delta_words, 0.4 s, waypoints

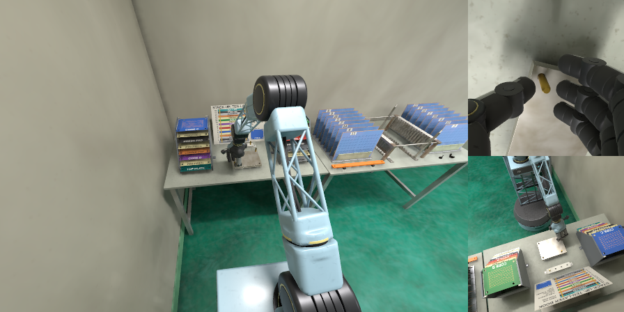R 6 798 803, -9 98 16, -36 -19 91, 22, tips 0 -24 176, 30 21 178, 0 22 178, -30 21 178. Base. Head -6 43. Camera 877, 0 68 73, 100 0 0

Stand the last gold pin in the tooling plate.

R right 13 up 35 away 24 tipaway 0 close 1t500500500i500500500m500501500r500500500
